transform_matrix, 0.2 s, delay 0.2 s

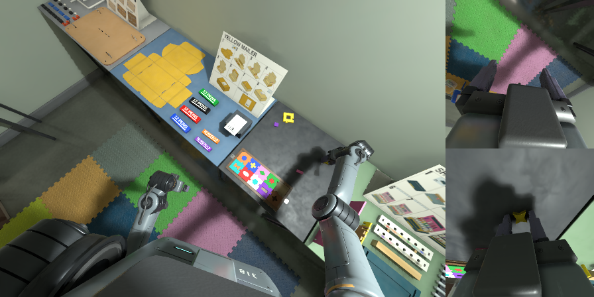R 566 -492 19, 0 0 -100, 2 -100 0, 39. L 200 250 59, 0 0 -100, 0 -100 0, 94. Base. Camera 210 15 834, 30 9 -95, 29 -96 0
right matrix: 1.000 0.021 -0.004 0.566 0.021 -1.000 0.002 -0.492 -0.004 -0.002 -1.000 0.019; gripper: 0.039
left matrix: 1.000 0.000 0.000 0.200 0.000 -1.000 0.000 0.250 0.000 0.000 -1.000 0.059; gripper: 0.094
base: 0.000 0.000 0.000

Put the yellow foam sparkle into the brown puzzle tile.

right matrix: 1.000 0.021 -0.004 0.566 0.021 -1.000 0.002 -0.493 -0.004 -0.002 -1.000 0.019; gripper: 0.019
